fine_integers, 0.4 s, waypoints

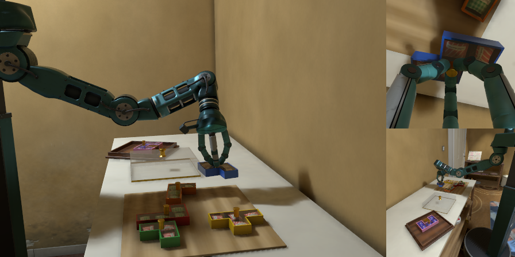R 634 176 906, 11 3 -99, -24 97 1, 7, tips 0 -10 152, 12 7 152, -11 6 152. Base. Camera 923 -906 1214, -31 93 -18, 95 31 -3
63423,17551,90639,-3664,30025,302,742,0,-1009,15200,1151,664,15172,-1095,632,15162,0,0,0

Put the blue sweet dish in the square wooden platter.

56802,25827,94246,-9833,28965,177,0,0,170,14568,-363,-186,14239,395,-205,14240,4,-1,-4
